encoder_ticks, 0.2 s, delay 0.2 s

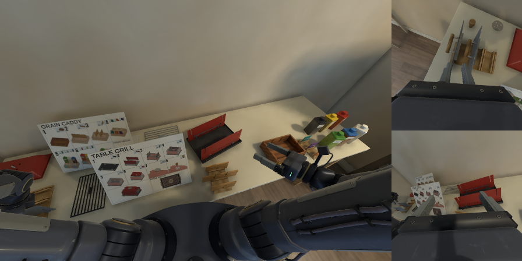R joints 73 -4 -1 136 61 84 48, 290 -298 333, 77 59 -23, 52 -79 -32, 110. L joints 70 16 15 109 -78 44 -60, 196 645 189, -24 53 -81, 89 46 5, 24. Torso joints 581. Base. Camera 47 -8 790, 63 -7 -77, -11 -99 0
2877,1999,2038,3600,2747,3006,2589,110,2846,2231,2223,3292,1162,2548,1366,24,581,0,0,2048

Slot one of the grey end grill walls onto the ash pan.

2877,1999,2038,3600,2748,3006,2589,110,2944,2307,2185,3166,1182,2408,1130,24,581,0,0,2048
